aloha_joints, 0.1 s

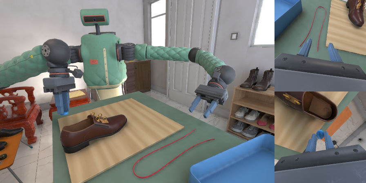R joints 79 25 -71 97 71 -103 -15, 823 -3 131, 17 -3 -98, 97 -15 17, 25. L joints 73 76 -79 92 -48 48 -62, 819 518 81, 44 -69 -58, -84 -54 0, 52. Torso joints 548. Base. Camera 1297 260 344, -95 3 -32, 5 100 -5
[1.276, 1.327, -1.375, 1.609, -0.840, 0.845, -1.081, 0.47, 1.387, 0.436, -1.242, 1.686, 1.247, -1.790, -0.255, 0.22, 0.548, 0.000, 0.000, 0.000]

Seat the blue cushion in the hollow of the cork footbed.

[1.277, 1.328, -1.374, 1.610, -0.840, 0.846, -1.080, 0.47, 1.436, 0.415, -1.296, 1.658, 1.259, -1.780, -0.089, 0.22, 0.548, 0.000, 0.000, 0.000]
